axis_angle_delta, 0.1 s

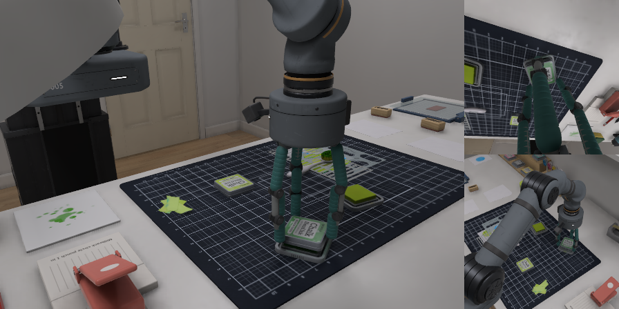R 653 189 40, 1 0 -100, 86 -52 0, 72. Camera 1000 -172 352, -77 52 -37, 57 82 -3

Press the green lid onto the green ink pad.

position: -0.1 0.0 -0.9; rotation: -0.35 -0.92 0.16 0.1; gripper: 5.8
